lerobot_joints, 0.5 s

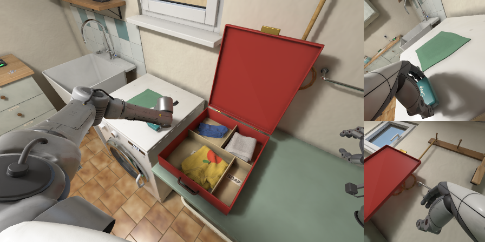R joints 9 49 -24 106 -30 -20 78, 680 -317 296, 75 15 -64, 63 13 77, 39, tips 14 23 134, 25 78 135, 6 79 135, -11 79 131. L joints 52 51 -87 73 44 -74 131, 676 471 39, 0 0 -100, -21 -98 0, 75, tips 11 -7 134, 25 -98 136, 7 -99 135, -12 -99 131. Torso joints 913. Base. Head 26 46. Camera 129 35 762, 62 30 -72, 44 -90 0
{"right_j1.pos": 9.3, "right_j2.pos": 48.6, "right_j3.pos": -24.3, "right_j4.pos": 106.3, "right_j5.pos": -30.0, "right_j6.pos": -20.0, "right_j7.pos": 78.1, "right_grip.pos": 38, "right_thumb_x.pos": 14.0, "right_thumb_y.pos": 23.0, "right_thumb_z.pos": 134.0, "right_index_x.pos": 24.8, "right_index_y.pos": 78.3, "right_index_z.pos": 135.2, "right_middle_x.pos": 6.2, "right_middle_y.pos": 78.6, "right_middle_z.pos": 134.9, "right_ring_x.pos": -11.4, "right_ring_y.pos": 79.2, "right_ring_z.pos": 131.4, "left_j1.pos": 52.3, "left_j2.pos": 50.7, "left_j3.pos": -86.9, "left_j4.pos": 73.4, "left_j5.pos": 43.6, "left_j6.pos": -73.9, "left_j7.pos": 131.2, "left_grip.pos": 72, "left_thumb_x.pos": 11.4, "left_thumb_y.pos": -6.8, "left_thumb_z.pos": 134.4, "left_index_x.pos": 24.7, "left_index_y.pos": -97.6, "left_index_z.pos": 135.5, "left_middle_x.pos": 6.6, "left_middle_y.pos": -98.6, "left_middle_z.pos": 135.4, "left_ring_x.pos": -11.5, "left_ring_y.pos": -98.8, "left_ring_z.pos": 131.2, "t1.pos": 912.6, "forward.pos": 0.0, "left.pos": 0.0, "turn_left.pos": 0.0, "pan.pos": 25.8, "tilt.pos": 45.8}

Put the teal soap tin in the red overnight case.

{"right_j1.pos": 9.4, "right_j2.pos": 48.9, "right_j3.pos": -24.4, "right_j4.pos": 106.5, "right_j5.pos": -29.8, "right_j6.pos": -20.2, "right_j7.pos": 78.1, "right_grip.pos": 38, "right_thumb_x.pos": 14.0, "right_thumb_y.pos": 22.8, "right_thumb_z.pos": 134.0, "right_index_x.pos": 24.8, "right_index_y.pos": 78.4, "right_index_z.pos": 135.2, "right_middle_x.pos": 6.2, "right_middle_y.pos": 78.6, "right_middle_z.pos": 134.9, "right_ring_x.pos": -11.4, "right_ring_y.pos": 79.3, "right_ring_z.pos": 131.4, "left_j1.pos": 56.5, "left_j2.pos": 58.8, "left_j3.pos": -85.8, "left_j4.pos": 90.5, "left_j5.pos": 44.0, "left_j6.pos": -80.6, "left_j7.pos": 130.4, "left_grip.pos": 58, "left_thumb_x.pos": 11.4, "left_thumb_y.pos": -25.9, "left_thumb_z.pos": 133.4, "left_index_x.pos": 23.9, "left_index_y.pos": -86.3, "left_index_z.pos": 135.7, "left_middle_x.pos": 6.5, "left_middle_y.pos": -93.8, "left_middle_z.pos": 135.3, "left_ring_x.pos": -11.6, "left_ring_y.pos": -96.3, "left_ring_z.pos": 131.4, "t1.pos": 911.1, "forward.pos": 0.0, "left.pos": 0.0, "turn_left.pos": 0.0, "pan.pos": 25.8, "tilt.pos": 45.8}
